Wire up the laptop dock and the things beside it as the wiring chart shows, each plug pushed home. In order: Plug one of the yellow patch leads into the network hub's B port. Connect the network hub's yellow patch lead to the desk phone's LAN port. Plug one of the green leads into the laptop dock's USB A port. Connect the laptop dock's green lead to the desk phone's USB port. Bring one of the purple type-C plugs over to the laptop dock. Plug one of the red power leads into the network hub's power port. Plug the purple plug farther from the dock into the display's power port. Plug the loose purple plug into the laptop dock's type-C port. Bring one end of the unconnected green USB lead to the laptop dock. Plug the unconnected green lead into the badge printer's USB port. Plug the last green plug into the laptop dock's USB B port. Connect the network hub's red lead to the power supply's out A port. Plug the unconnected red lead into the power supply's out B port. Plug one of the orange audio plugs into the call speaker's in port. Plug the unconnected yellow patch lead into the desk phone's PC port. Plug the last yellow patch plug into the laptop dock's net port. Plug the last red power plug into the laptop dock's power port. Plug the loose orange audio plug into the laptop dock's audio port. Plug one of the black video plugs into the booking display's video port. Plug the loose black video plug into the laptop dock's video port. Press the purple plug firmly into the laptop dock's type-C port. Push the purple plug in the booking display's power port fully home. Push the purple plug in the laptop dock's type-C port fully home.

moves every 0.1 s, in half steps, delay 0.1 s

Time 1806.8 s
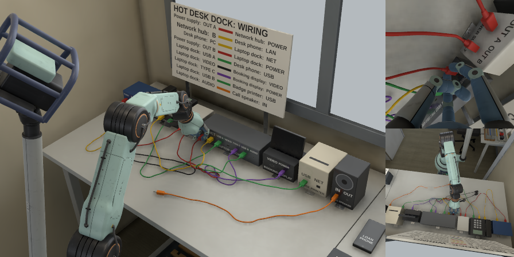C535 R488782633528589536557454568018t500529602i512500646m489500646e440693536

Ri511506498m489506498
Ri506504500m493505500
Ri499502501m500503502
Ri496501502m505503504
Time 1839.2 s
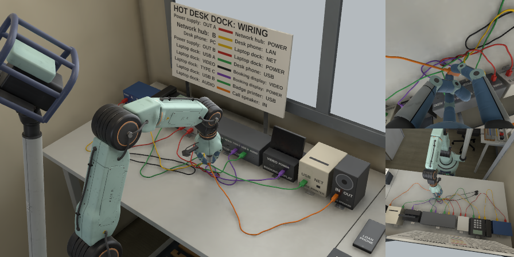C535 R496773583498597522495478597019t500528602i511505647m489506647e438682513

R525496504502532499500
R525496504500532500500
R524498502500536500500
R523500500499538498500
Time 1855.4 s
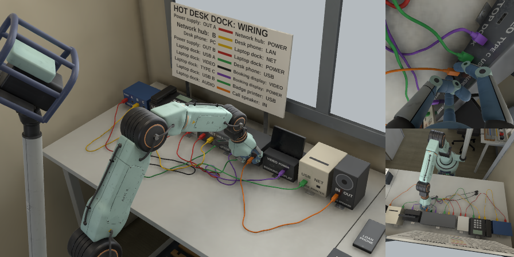C535 R531782593524593527564464568031t500529602i519508645m481509645e454693525

Ri496500502m504499502
hold
Rm504499501
Ri498500500
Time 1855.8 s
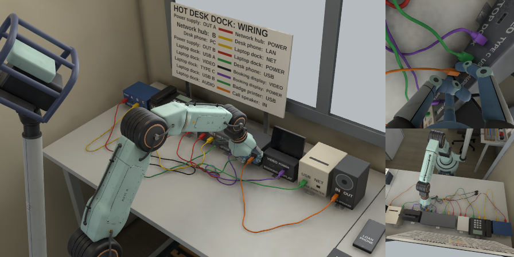C535 R531782593524593527564464568031t500529602i519510646m481510646e454693525

hold
hold
R492500493497498502500
R484500484491496505500
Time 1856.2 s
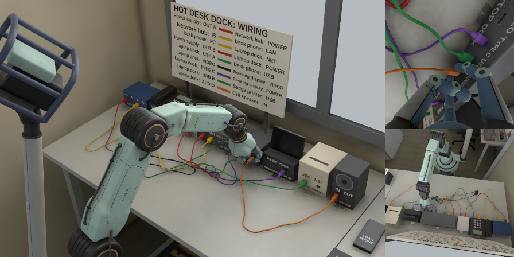C535 R531782593524593527564464568029t500529602i517510646m484510647e454693525

R485500483491496508500
R490500487491496508500
R494500494493496504500
R496500498
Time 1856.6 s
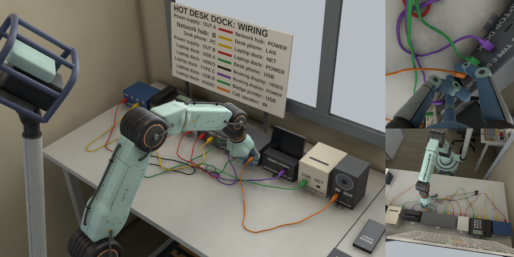C535 R528782590518596522563472572028t500528602i517510646m484510647e453693525

hold
hold
Ri492495500m508495499
Ri490494500m508495499
Rm506496500
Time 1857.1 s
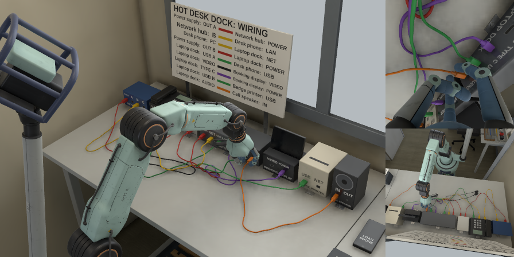C535 R528782590518596521563472573026t500529602i515509647m485509647e453693525

hold
hold
hold
hold
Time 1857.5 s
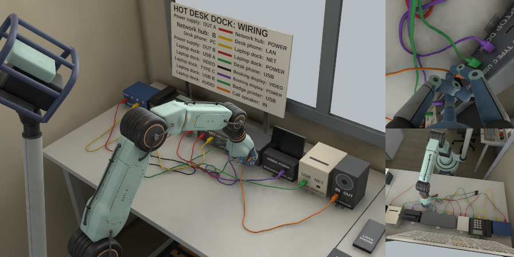C535 R528782590518596521563472573016t500528602i508505647m490506647e453693525

hold
hold
R502502503
R506502506
R507500508
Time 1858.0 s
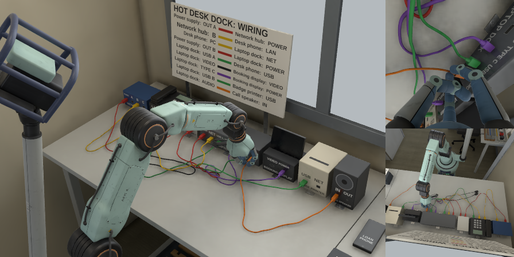C535 R528783590518596521563472573016t500529602i508504647m490505647e454693525

R507500508
R508500509
R508500509i499502501m503503500
R509500511i498506501m504507500
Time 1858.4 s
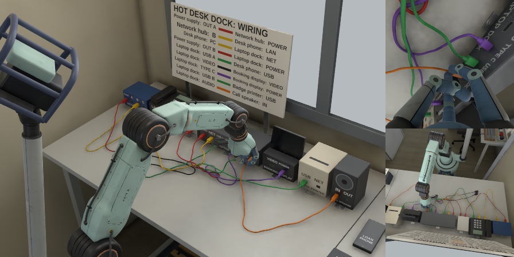C535 R529782592518596521563473573014t500529602i508501646m490501646e455694526

R510500513i498510502m505511500
R511500515i497514502m505516500
R512500516i497519502m506520500
R515500517i497522502m504521501
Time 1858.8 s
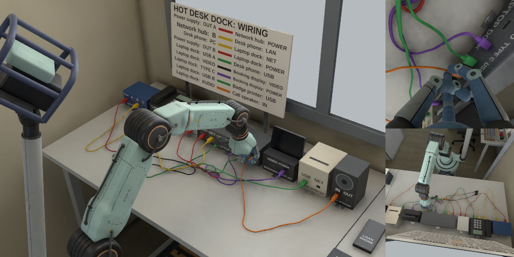C535 R530782592517596520563473573014t500529602i507500646m491501646e456695527

R515502517
Ri499505501m502506502
Ri499507501m502509503
Ri498512502m503514504
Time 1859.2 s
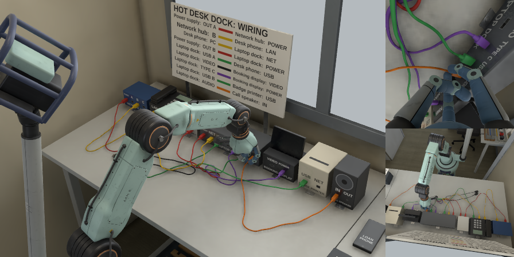C535 R531782593517596520563473573014t500529602i508498645m491499645e457696528

R509502511i497520503m503522504
R508502509i498523504m500524505
R501502502i500524504m497526505
R495504496
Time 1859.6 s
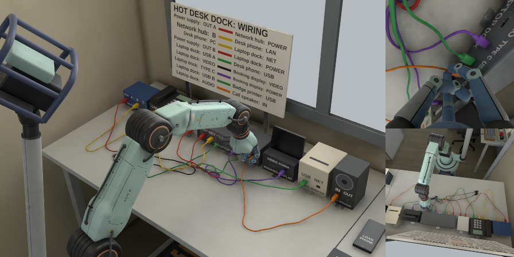C535 R530782593517596520563473573014t500528602i508500646m491500647e457696528

R493504492
R494502494
R499502498i499493498m501494497
Ri498484495m502487494
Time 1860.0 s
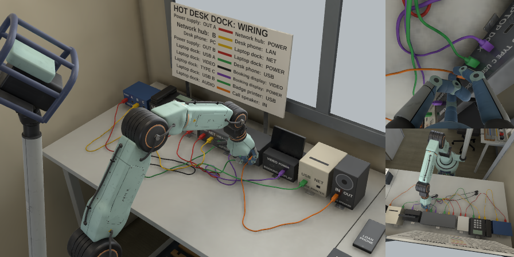C535 R528782591518596521563473573023t500529602i508512648m490512649e454694526

Ri498478493m502482492
Ri498492497m502494497
Ri508509501m492508501
Ri509514502m490512503
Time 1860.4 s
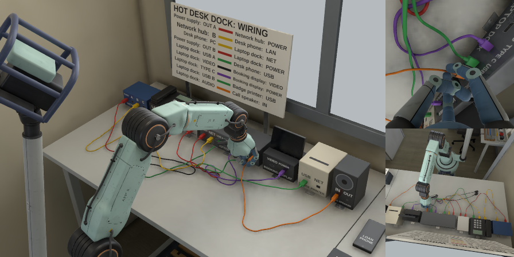C535 R529783591518596521563472573015t500529602i508496645m490500644e454694526

Ri511513502m491510502
Ri507507501
hold
hold
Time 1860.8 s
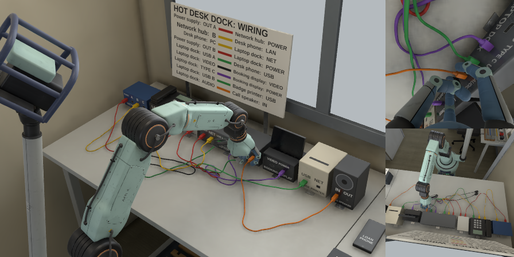C535 R529783591518596521563472573032t500529602i519511647m481511646e454693526

hold
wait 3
R494484494
R484466488
R457450486500494500500
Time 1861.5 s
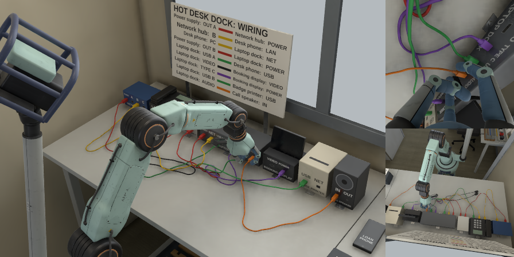C535 R528780590518596521563472573033t500529602i520511647m481511646e454693525

R429446486498486501500
R409456499498472501500
R400472519497458502500
R400486531495448503500
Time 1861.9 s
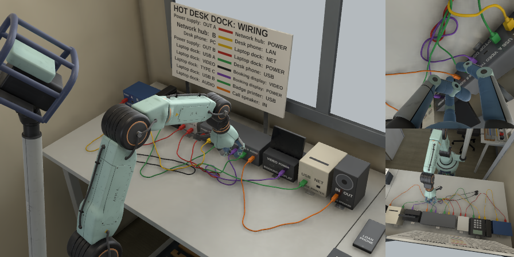C535 R511770589515596523551473582033t500529602i520511647m481511646e443685518

R400492535495440503500
R407494535495436503500
R407496535495432503500
R410498536495430503500
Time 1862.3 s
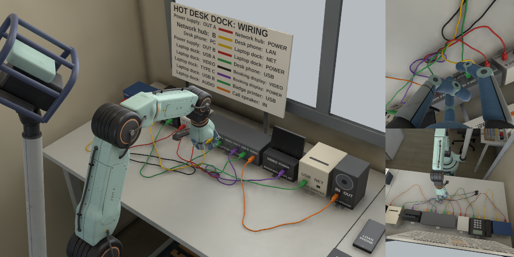C535 R490768597503597523510477597033t500529602i520511647m481511646e437682516

R412498535496430500500
R413498534496430500500
R415498533496430500500
R413502534495430499500
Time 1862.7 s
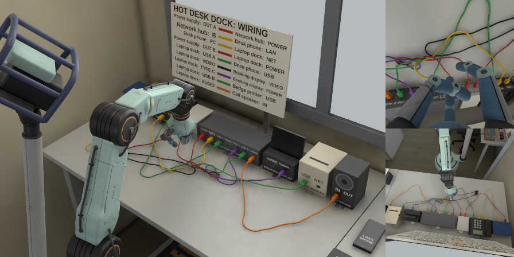C535 R470768604492598518458480589033t500528602i520511647m481511646e436683519

R412502535496432498500
R409502534496432498500
R408506533496432498500
R407510535499438498500
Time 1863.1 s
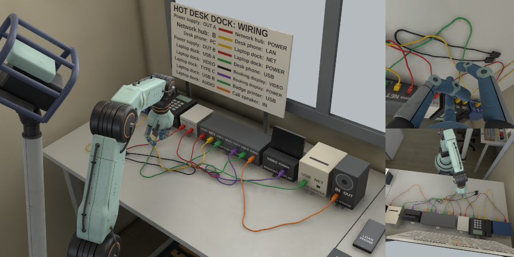C535 R450768611487599509418485556033t500529602i520511647m481511646e434685525

R404514537501442497500
R398522539499448498500
R399530538499456498500
R414540531501474497500
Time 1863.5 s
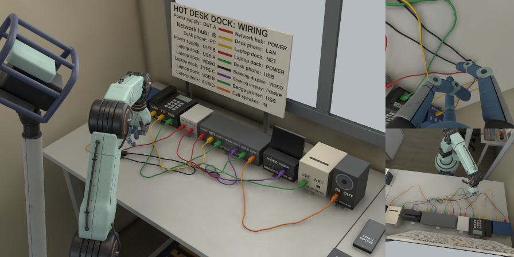C535 R428772620487599502402487517033t500528602i520511647m481511646e429688533

R431546524502488499500
R458540515501496502500
R482530508
R497514502
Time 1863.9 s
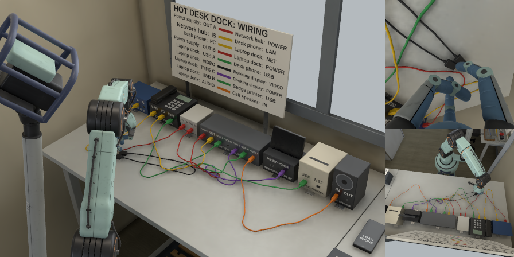C535 R416781624488599501401488508033t500529602i520511647m481511646e425693541

hold
R500500500
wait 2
R506504499500502500500
R515506498
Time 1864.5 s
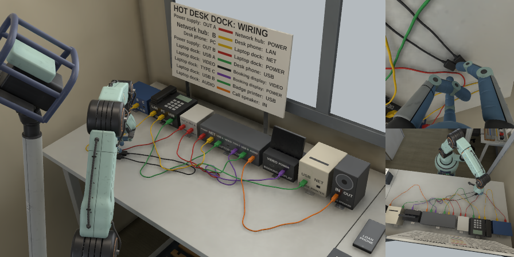C535 R415782625488599501401488508033t500529602i520511647m481511646e425693542

R520510498500504500500
R522510499500504500500
R522512499500504500500
R522512499500504500500
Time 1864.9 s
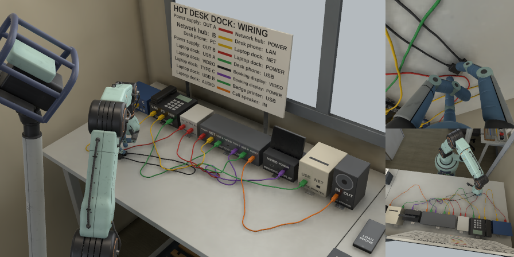C535 R419784624488599501401488510033t500528602i520511647m481511646e426693541

R520510498500504500500
R517508497500504500500
R511504498
hold
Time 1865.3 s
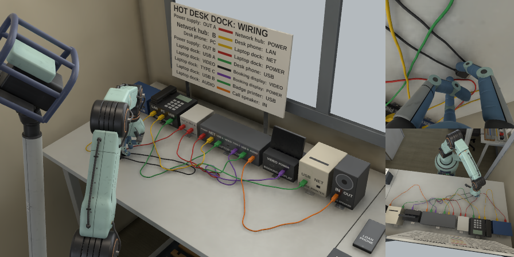C535 R424786624488599502402487513033t500529602i520511647m481511646e428694542

hold
hold
R500502500
R500506500
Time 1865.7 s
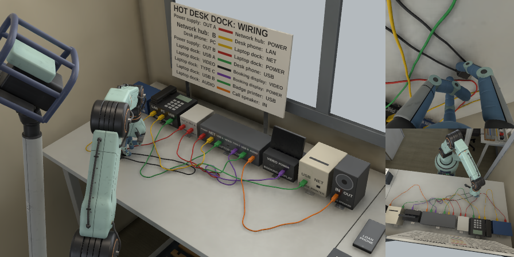C535 R424786624488599502402488514033t500528602i520511647m481511646e428694542

R501510502499500498500
R501510502
R498510501
R500510500
